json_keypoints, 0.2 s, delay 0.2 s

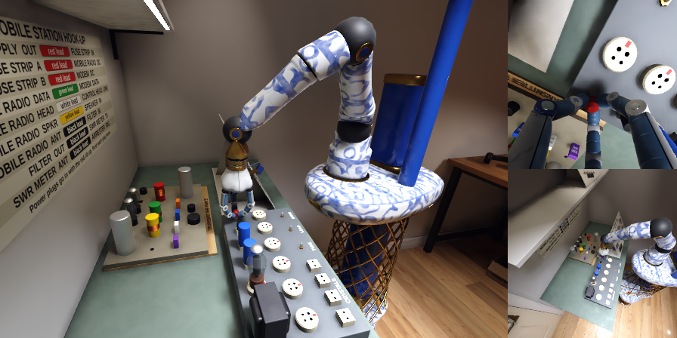R 492 -9 79, 0 -4 -100, 26 97 -4, 10, tips 0 -14 145, 12 7 145, -10 8 145. Base. Camera 756 566 497, -45 -80 -40, -88 48 3
{"arm": {"points": [491.1, -3.9, 199.3, 487.7, -23.8, 80.0, 495.5, 5.6, 78.7], "thumb": [0.0, -13.8, 145.5], "index": [11.6, 6.9, 145.1], "middle": [-9.6, 7.6, 145.3]}, "base": [0.0, 0.0, 0.000]}

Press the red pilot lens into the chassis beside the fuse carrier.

{"arm": {"points": [488.9, -4.1, 195.7, 487.0, -23.5, 76.5, 494.3, 3.8, 75.3], "thumb": [0.0, 6.8, 133.9], "index": [-11.7, -7.4, 128.9], "middle": [13.5, -7.7, 128.3]}, "base": [0.1, -0.1, 0.000]}
